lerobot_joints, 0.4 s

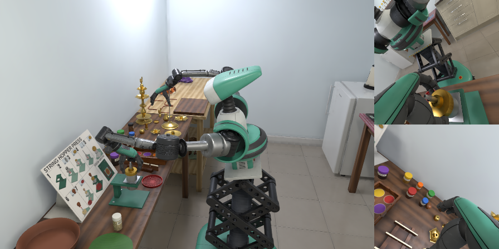R joints 3 114 22 111 98 -61 32, 516 -338 1066, 0 0 -100, 100 0 0, 96, tips 15 -12 123, 21 106 124, 4 106 125, -13 107 122, -28 104 102. L joints 115 40 -109 63 132 -113 -132, 513 270 950, -1 -2 -100, 93 38 -2, 52, tips 16 -12 124, 23 -80 125, 6 -78 125, -10 -43 56, -22 -42 51. Torso joints 193. Base. Camera 33 1463 1748, 16 -90 -41, -99 -17 0
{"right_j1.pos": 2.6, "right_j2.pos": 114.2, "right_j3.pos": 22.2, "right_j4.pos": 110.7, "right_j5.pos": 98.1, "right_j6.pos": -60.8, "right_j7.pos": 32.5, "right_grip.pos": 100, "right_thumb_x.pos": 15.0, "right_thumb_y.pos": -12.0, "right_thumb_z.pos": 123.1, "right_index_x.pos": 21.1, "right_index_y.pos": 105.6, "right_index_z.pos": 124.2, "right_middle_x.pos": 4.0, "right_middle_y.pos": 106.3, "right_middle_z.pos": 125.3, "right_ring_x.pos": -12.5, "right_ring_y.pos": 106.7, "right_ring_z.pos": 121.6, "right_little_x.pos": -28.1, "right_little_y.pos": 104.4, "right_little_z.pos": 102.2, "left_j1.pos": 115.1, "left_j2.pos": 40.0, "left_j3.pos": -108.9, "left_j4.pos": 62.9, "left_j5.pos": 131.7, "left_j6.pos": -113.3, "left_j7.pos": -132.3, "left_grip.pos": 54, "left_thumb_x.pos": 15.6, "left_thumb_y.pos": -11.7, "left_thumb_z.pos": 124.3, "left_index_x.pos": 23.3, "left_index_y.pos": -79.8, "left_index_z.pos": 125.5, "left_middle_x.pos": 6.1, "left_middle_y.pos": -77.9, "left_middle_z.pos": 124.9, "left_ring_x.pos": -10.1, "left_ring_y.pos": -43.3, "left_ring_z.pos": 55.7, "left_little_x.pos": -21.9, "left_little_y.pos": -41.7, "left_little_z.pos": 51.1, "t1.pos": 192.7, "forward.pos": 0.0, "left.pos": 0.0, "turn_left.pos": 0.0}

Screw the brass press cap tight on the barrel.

{"right_j1.pos": 2.7, "right_j2.pos": 114.2, "right_j3.pos": 22.3, "right_j4.pos": 110.6, "right_j5.pos": 98.2, "right_j6.pos": -60.8, "right_j7.pos": 32.4, "right_grip.pos": 100, "right_thumb_x.pos": 14.9, "right_thumb_y.pos": -12.0, "right_thumb_z.pos": 123.1, "right_index_x.pos": 21.1, "right_index_y.pos": 105.6, "right_index_z.pos": 124.3, "right_middle_x.pos": 3.9, "right_middle_y.pos": 106.3, "right_middle_z.pos": 125.3, "right_ring_x.pos": -12.6, "right_ring_y.pos": 106.7, "right_ring_z.pos": 121.6, "right_little_x.pos": -28.2, "right_little_y.pos": 104.3, "right_little_z.pos": 102.2, "left_j1.pos": 123.1, "left_j2.pos": 32.2, "left_j3.pos": -124.4, "left_j4.pos": 64.1, "left_j5.pos": 130.7, "left_j6.pos": -115.3, "left_j7.pos": -157.4, "left_grip.pos": 39, "left_thumb_x.pos": 15.9, "left_thumb_y.pos": -35.1, "left_thumb_z.pos": 120.3, "left_index_x.pos": 22.9, "left_index_y.pos": -68.1, "left_index_z.pos": 123.6, "left_middle_x.pos": 5.7, "left_middle_y.pos": -69.2, "left_middle_z.pos": 123.0, "left_ring_x.pos": -10.2, "left_ring_y.pos": -43.5, "left_ring_z.pos": 55.5, "left_little_x.pos": -21.2, "left_little_y.pos": -40.9, "left_little_z.pos": 51.9, "t1.pos": 192.3, "forward.pos": 0.0, "left.pos": 0.1, "turn_left.pos": 0.0}
